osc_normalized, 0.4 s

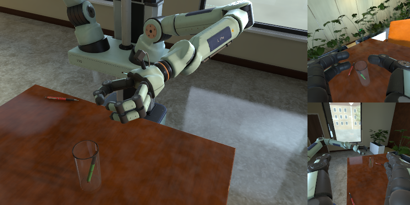R 567 -108 411, 19 98 -9, 98 -20 -9, 152, tips 0 -92 177, 15 90 178, -15 90 178. L 755 347 246, 87 -45 -21, -48 -86 -17, 46, tips 0 35 159, 15 -33 160, -15 -33 160. Camera 1138 611 604, -76 -27 -59, -38 92 6

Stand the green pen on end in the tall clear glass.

[0.000, -0.001, 0.000, 0.000, 0.000, 0.000, -1.00, 0.000, 0.000, 0.000, 0.000, 0.000, 0.000, 0.000, 0.000, 0.000, -0.142, 0.071, 0.054, 0.000, 0.000, 0.000, 0.38, 0.000, 0.000, 0.000, 0.000, 0.000, 0.000, 0.000, 0.000, 0.000]
